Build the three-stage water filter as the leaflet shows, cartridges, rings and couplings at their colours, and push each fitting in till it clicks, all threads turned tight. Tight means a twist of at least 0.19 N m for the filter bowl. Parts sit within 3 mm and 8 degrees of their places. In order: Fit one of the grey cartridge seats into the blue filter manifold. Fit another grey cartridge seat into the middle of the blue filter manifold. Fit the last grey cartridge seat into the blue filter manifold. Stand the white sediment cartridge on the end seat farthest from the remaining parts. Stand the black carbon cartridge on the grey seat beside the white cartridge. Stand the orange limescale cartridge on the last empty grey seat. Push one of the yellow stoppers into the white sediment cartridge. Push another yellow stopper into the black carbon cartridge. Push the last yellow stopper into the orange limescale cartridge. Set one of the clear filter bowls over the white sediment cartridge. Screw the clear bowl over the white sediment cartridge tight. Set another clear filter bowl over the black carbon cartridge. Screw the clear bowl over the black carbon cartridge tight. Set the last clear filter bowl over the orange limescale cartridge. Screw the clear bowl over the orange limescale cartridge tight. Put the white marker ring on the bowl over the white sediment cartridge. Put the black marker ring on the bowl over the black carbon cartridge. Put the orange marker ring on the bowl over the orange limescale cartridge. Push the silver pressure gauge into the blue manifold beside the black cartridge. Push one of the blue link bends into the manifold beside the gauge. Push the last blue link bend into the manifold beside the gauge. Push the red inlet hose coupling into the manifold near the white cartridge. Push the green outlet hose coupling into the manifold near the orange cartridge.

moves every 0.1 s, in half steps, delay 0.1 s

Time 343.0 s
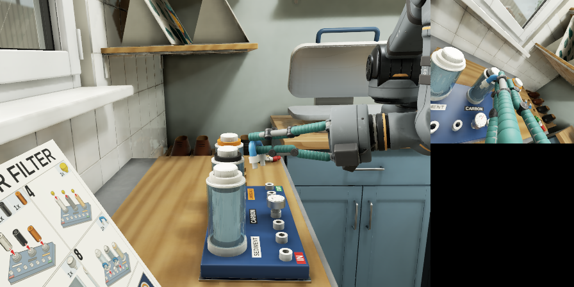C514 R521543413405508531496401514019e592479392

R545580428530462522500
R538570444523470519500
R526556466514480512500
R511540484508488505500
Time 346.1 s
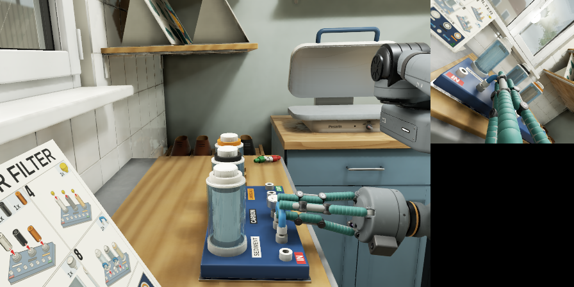C514 R530566399401488507511401497020e602517383

R497524499
R497520499
R497502499500500500500
R497502499500500496500
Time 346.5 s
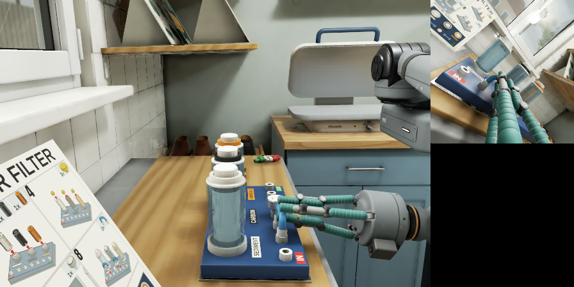C514 R530567399401488507512401496019e602518383

hold
hold
hold
hold
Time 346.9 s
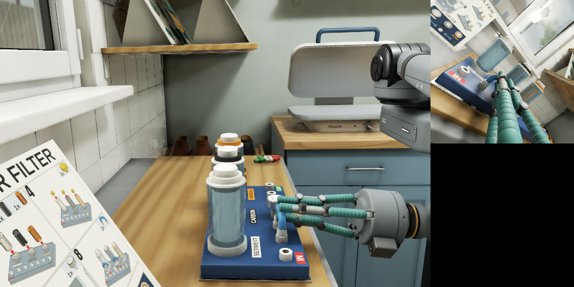C514 R530567399401489507510401497019e602517383

R499502498501502497500
hold
R499500498
hold
R500500500500500500500
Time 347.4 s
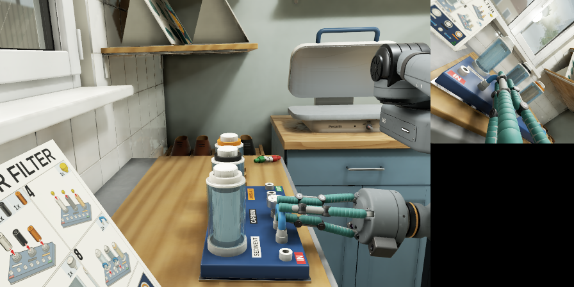C514 R529567399401490507509400496020e602516383

hold
hold
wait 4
R499502498502502499500
R499502498502502499518
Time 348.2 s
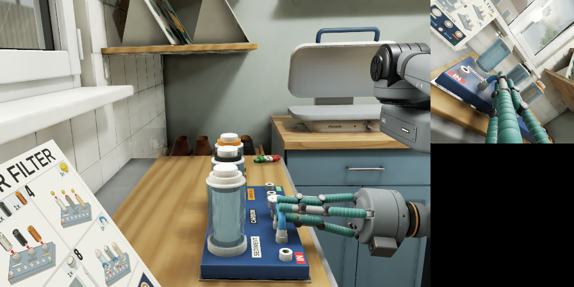C514 R529567399401490507509400496019e602516383

hold
hold
hold
hold
